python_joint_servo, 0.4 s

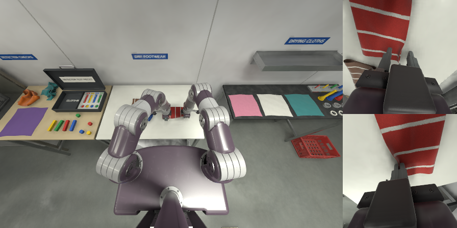R joints -9 75 13 77 -10 6 -72, 506 -125 878, 15 0 -99, 99 1 15, 3. L joints -20 63 39 56 -11 15 -59, 489 45 887, 14 0 -99, -99 0 -14, 44. Torso joints 920. Base. Head 0 60. Camera 10 0 1779, 50 0 -87, 0 -100 0
right.servo_j([-0.153, 1.317, 0.221, 1.350, -0.176, 0.104, -1.254])
right.gripper.move(0.003)
left.servo_j([-0.350, 1.098, 0.686, 0.975, -0.199, 0.258, -1.029])
left.gripper.move(0.044)
torso.move(0.920)
base.move(0.000, 0.000, 0.000)
head.move(-0.001, 1.048)

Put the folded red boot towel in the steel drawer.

right.servo_j([-0.152, 1.321, 0.219, 1.347, -0.175, 0.107, -1.256])
left.servo_j([-0.350, 1.133, 0.658, 0.954, -0.171, 0.283, -1.057])
